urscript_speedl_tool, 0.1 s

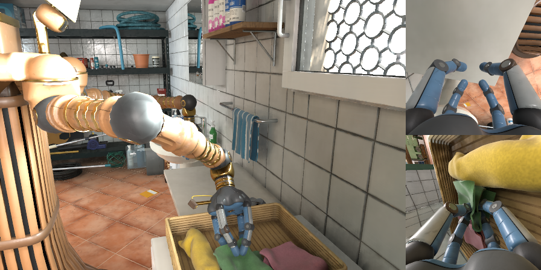R 92 509 697, 14 67 -73, 60 53 60, 7, tips 0 -13 179, 18 -1 181, 5 13 180, -11 -3 180. L -75 494 1489, 0 100 0, -32 0 -95, 48, tips 0 34 179, 34 0 179, 0 -34 179, -34 0 179. Base. Camera 611, 0 25 97, 100 1 0

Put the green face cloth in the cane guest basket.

speedl(in_tool([0.000, 0.000, 0.000, 0.00, 0.00, 0.00]), a=5) # right
rq_move(210) # right
set_thumb([0.000, -0.122, 0.039]) # right
set_index([0.112, 0.000, 0.029]) # right
set_middle([0.009, 0.130, 0.028]) # right
set_ring([-0.144, -0.001, 0.039]) # right
speedl(in_tool([0.000, 0.000, 0.000, 0.00, 0.00, 0.00]), a=5) # left
rq_move(192) # left
set_thumb([0.000, 0.000, 0.000]) # left
set_index([0.000, 0.000, 0.000]) # left
set_middle([0.000, 0.000, 0.000]) # left
set_ring([0.000, 0.000, 0.000]) # left
set_base([0.000, 0.000, 0.00])
